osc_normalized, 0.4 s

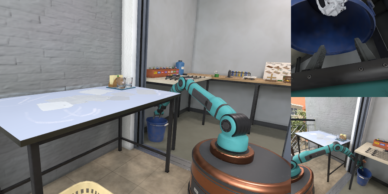R 952 -701 317, 45 -35 -82, 62 79 0, 70. Base. Camera 30 1199 1015, 49 -85 -20, -86 -51 4

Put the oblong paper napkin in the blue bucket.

[-0.374, 0.291, 0.371, 0.030, 0.042, 0.001, -0.33, 0.000, 0.000, 0.000]
